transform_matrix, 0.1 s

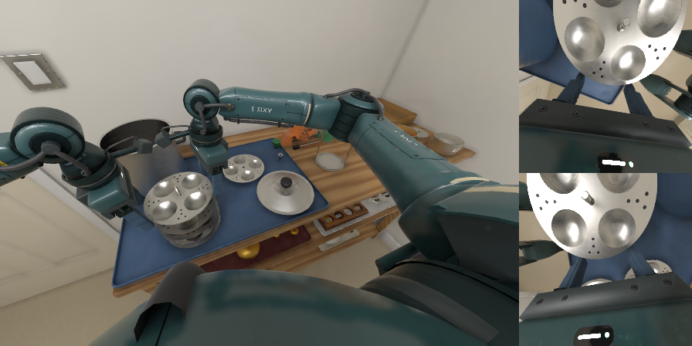R 442 -24 137, -5 14 -99, 97 24 -1, 71. L 403 135 139, 2 -11 -99, -97 -25 1, 71. Base. Camera 105 -30 475, 66 -26 -70, -37 -93 0
right matrix: -0.236 0.971 -0.046 0.442 0.960 0.240 0.143 -0.024 0.150 -0.011 -0.989 0.137; gripper: 0.071
left matrix: 0.246 -0.969 0.016 0.403 -0.962 -0.246 -0.114 0.135 0.114 0.012 -0.993 0.139; gripper: 0.071
base: 0.000 0.000 0.000

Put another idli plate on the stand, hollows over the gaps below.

right matrix: -0.235 0.971 -0.053 0.439 0.956 0.241 0.170 -0.017 0.178 -0.010 -0.984 0.124; gripper: 0.070
left matrix: 0.247 -0.969 0.015 0.404 -0.961 -0.247 -0.126 0.129 0.126 0.017 -0.992 0.129; gripper: 0.070
